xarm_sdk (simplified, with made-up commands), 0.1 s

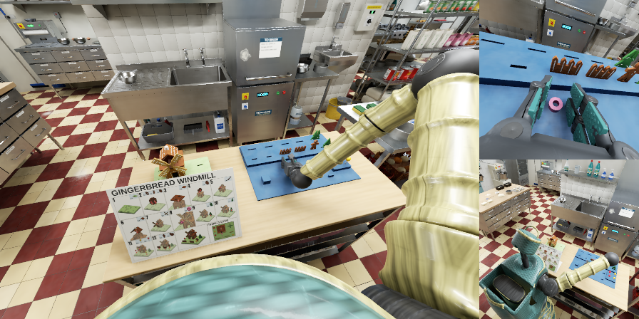R 750 -365 880, 88 -12 -47, -14 -99 0, 36. Base. Head -8 45. Camera 130 -12 1565, 70 -10 -71, -14 -99 0
arm.set_servo_cartesian([749.7, -365.2, 879.5, 179.8, -62.3, -7.7])
arm.set_gripper_position(273)
base.move(0.0, 0.0, 0.0)
head.move(-7.8, 45.2)

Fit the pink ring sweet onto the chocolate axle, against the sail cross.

arm.set_servo_cartesian([749.0, -365.7, 879.9, 179.7, -62.2, -7.7])
arm.set_gripper_position(121)
head.move(-7.9, 45.2)
